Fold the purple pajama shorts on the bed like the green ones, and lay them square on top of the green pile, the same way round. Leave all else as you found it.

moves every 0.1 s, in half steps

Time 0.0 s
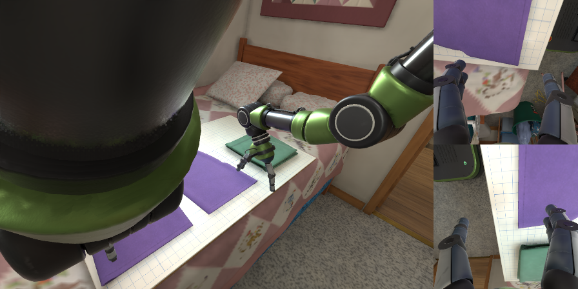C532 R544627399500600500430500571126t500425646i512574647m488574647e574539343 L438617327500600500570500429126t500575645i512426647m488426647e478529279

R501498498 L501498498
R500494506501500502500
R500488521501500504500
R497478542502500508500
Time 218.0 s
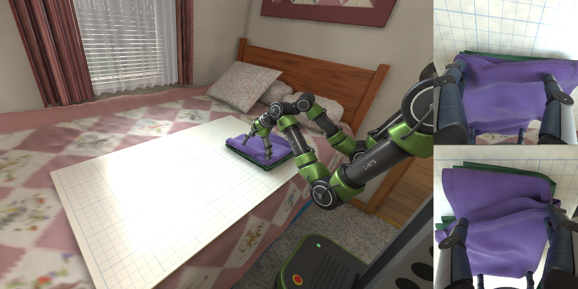C532 R591634492500600500575500434126t500425646i512574646m488574647e671620445 L554634457500600500430500571126t500575645i512426647m488426647e604619379

R502508499 L502508499
R502510499 L502508499
R501510498 L502510499
R501510498 L501510498
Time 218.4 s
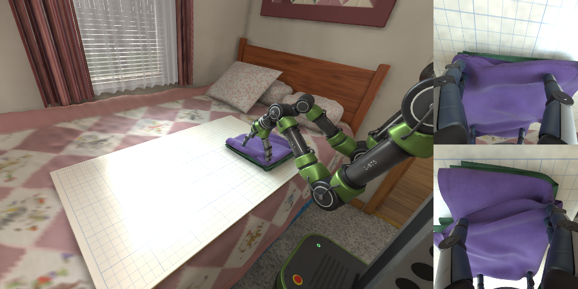C532 R591636492500600500575500434126t500425646i512574646m488574647e672620444 L554636457500600500430500571126t500575645i512426646m488426647e604620378

R501508498 L501510498
R502510499 L500510500
R502510499 L500510500i500501500
R502510499 L502510499i500502501
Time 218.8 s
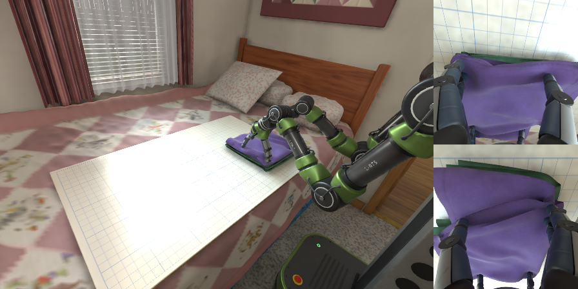C532 R592638492500600500575500434126t500425646i512574646m488574647e673621444 L554638457500600499430500571126t500575645i512424646m488426646e605620377

R500510500 L501512498
R499510498 L501512498i500503501
R500500500 L500500500500500500500i500504501
Li500505502
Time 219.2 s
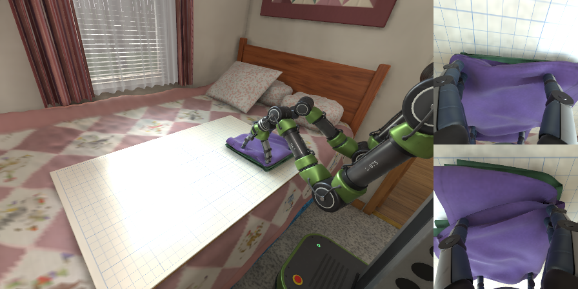C532 R591639492500600500575500434126t500425646i512574646m488574646e673621444 L554639457500600499430501571126t500575645i512424646m488425646e605620377

R500498500 L500498500
L502500499502500501500i500505502
Ri500499501 Lm500502501
Li500505502
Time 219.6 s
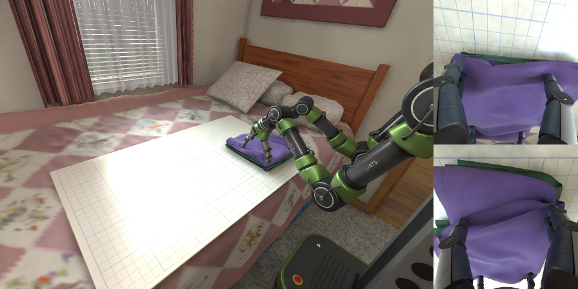C532 R591639492500600500575500434126t500425646i512575646m488574646e673621444 L554638457500600499430501571126t500575645i512425646m488425646e605620377

Li500505502
R502502499
R501504498 L499504498
Rt500499499i500499500 Li500506503
R499504498m500499500 L502506499
R500506500
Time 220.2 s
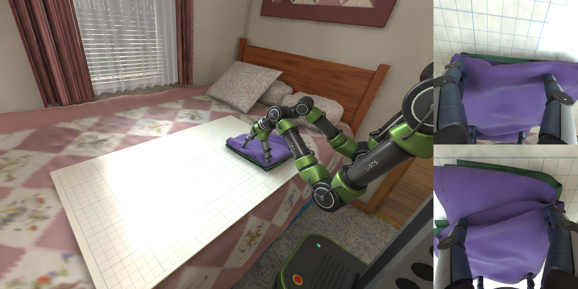C532 R592639492500600500575500434126t500424645i512574647m488574646e673621444 L554638457500600499430501571126t500575645i512425646m488426647e605620377

hold
L500504500m500502501
Rm500499501 Li500507502
Rt500500501 L500506500
R502506499
Lt500499501
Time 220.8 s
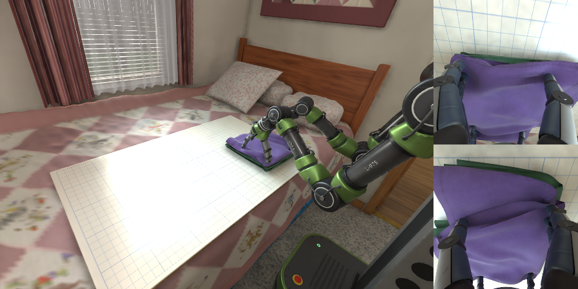C532 R591639492500600500575500434126t500425646i512574646m488574647e673621444 L554638457500600499430501572126t500575645i512425646m488426647e605620377

hold
R500506500 Li500508503
Rt500501500
Rm500498501 Lt500499500
Ri500498501
Lm500503500
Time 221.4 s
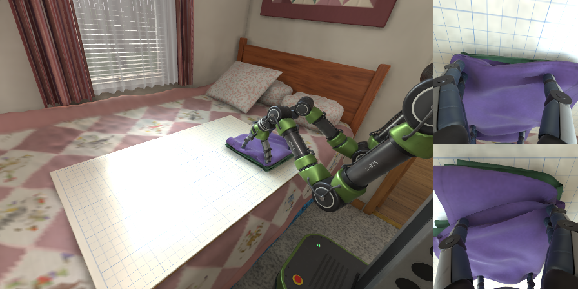C532 R591639492500600500575500434126t500425646i512574646m488574647e673621444 L554638457501600499430501572126t500575646i512425646m488426647e605620377

hold
Li500509503
hold
Lm500502501
R501498498m500498500 L500498500
R501488498 L500488500
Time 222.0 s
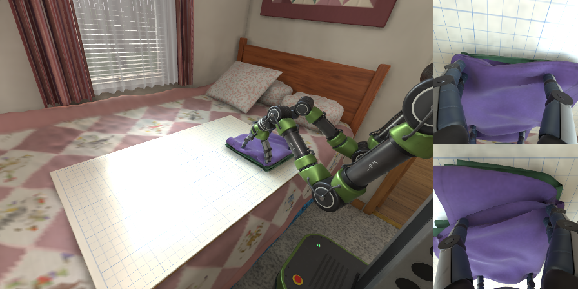C532 R592639492500600500575500434126t500425645i512574647m488574647e673621444 L554638457501600499430501571126t500575645i512426646m488426646e605620377

R499478498 L502478499i500509503
R500472500 L501470498i500508503m500501501
R502466499i500500499m500501500 L501468498i500505502m500499500
R502466499 L501466498i500501501
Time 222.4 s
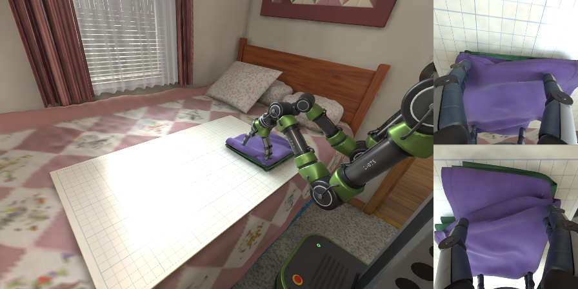C532 R591634492500600500575500434126t500425646i512572647m488573647e672620445 L554633457500600500430500571126t500575646i512434649m488427647e604619379

R501468498 L502468499t500501500i500495499
R501468498i500502500 L502468499i500493498
R503468497501502502500i500501500 L503470497502500501500i500494498
R505472495504504505500 L506470492505498505500
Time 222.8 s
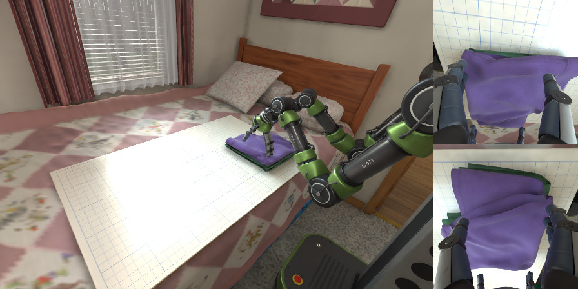C532 R592628492500600500575501434126t500425646i512574646m488574647e669619446 L554628457499600501430499571126t500576646i512427648m488427647e603618381

R510470491507506509500 L509470487508496506500i500498499
R513466486509506510500 L512466482511496509500
R517460485512508513500 L515462479513494511500
R516458483512508513500 L517460479514494513500
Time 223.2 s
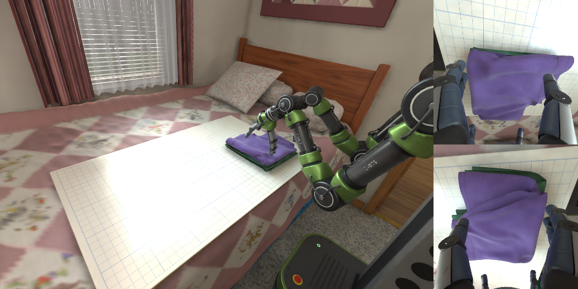C532 R593622490493600507571510431126t500425646i512574646m488574647e671620444 L556622454493599508428490569126t500576646i512426647m488427647e605620378

R516456483512508513500 L517458479514494513500
R516456483512508513500 L517458479514494513500
R516456483512508513500 L515458479514494513500
R516458483512508513500 L515458479514494513500
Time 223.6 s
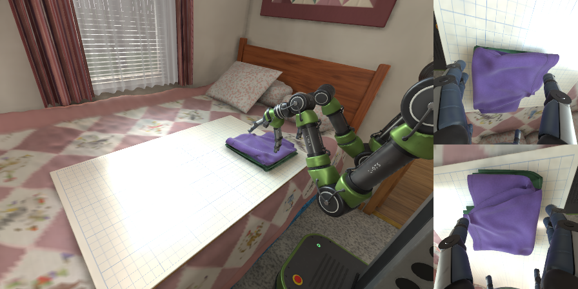C532 R596614487485598515567521429126t500425646i512574646m488574647e675621441 L559614451485598516427478565126t500576646i512426647m488427647e608621373

R517456485513508515500 L515458479514494513500
R517458485513508515500 L515458479514494513500
R515462485510508514500 L515464479513496511500
R511468487507506510500 L512470484511496509500
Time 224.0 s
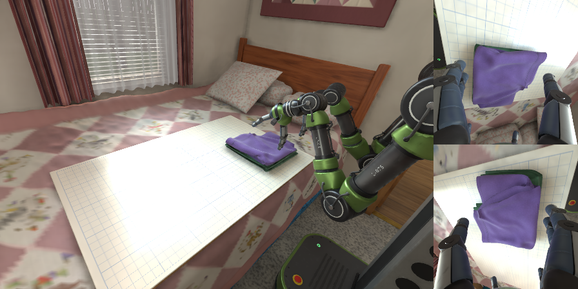C532 R598607485477595522561532427126t500425646i512574646m488574647e677622439 L561607447478594524427467560126t500576646i512426647m488427647e611622370

R508478491506504507500 L507480490
L505488495503498503500
hold
hold
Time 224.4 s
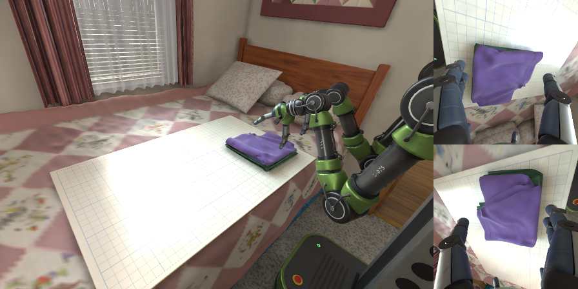C532 R599605484476594525559534427126t500425646i512574646m488574647e678622438 L561605447475593525427465558126t500576646i512426647m488427647e612622368

L501498498
R506494500498502499500 L498494494
R512486505 L495486489499498498500
R519476509498504499500 L491476484499496496500
R525470514498506499500 L490470478499494496500
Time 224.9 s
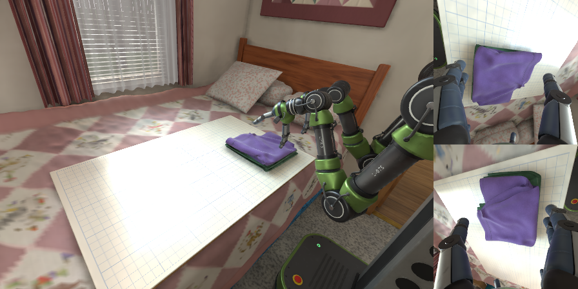C532 R600604485476594524559533426126t500425646i512574646m488574647e677622439 L561604446476594525426465558126t500576646i512426647m488427647e611622370

R529466515496508499500 L489468476499494496500
R530464517496508499500 L488464474497492497500
R532462516496508499500 L487464475496492495500
R530464517496506499500 L487464475496492495500
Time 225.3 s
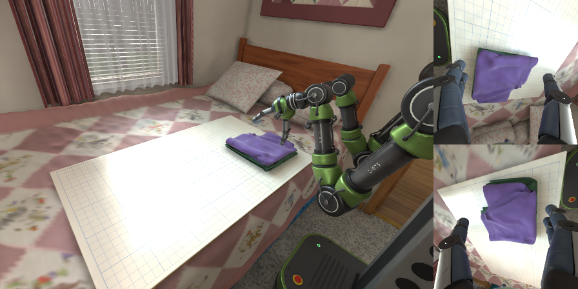C532 R605597488478595522555531422126t500425646i512574646m488574647e672621442 L558597441477595523423468555126t500576646i512426647m488427647e607621375

R530464517497506497500 L487464475498494494500
R529464515497506497500 L487464475499494496500
R529464515495508497500 L487464475499494496500
R529466515496508499500 L488466474499494496500
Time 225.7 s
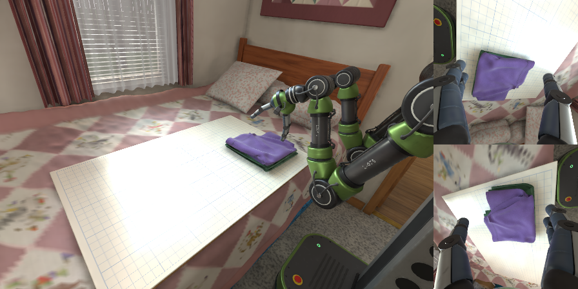C532 R611591491480596521552528420126t500425646i512574646m488574647e667619446 L556591437479595521420471552126t500576646i512426647m488427647e603619380

R525470514 L490470480499494496500
R522478510498504499500 L493478483497494497500
R514486504 L497486490
hold
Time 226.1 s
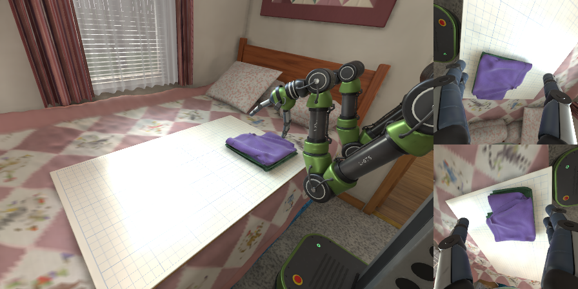C532 R614587493481596519550526418126t500425646i512574646m488574647e664617450 L554587434481596520417473550126t500576646i512426647m488427647e599616384

R502496499 L501496498500500500500
hold
hold
hold
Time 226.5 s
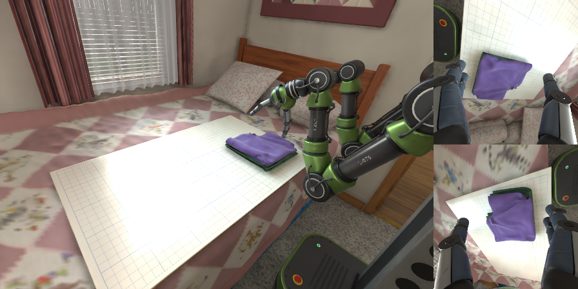C532 R614587493481596519550526417126t500425646i512574646m488574647e663617450 L554587433481596519417473549126t500576646i512426647m488427647e598616384

hold
hold
hold
hold
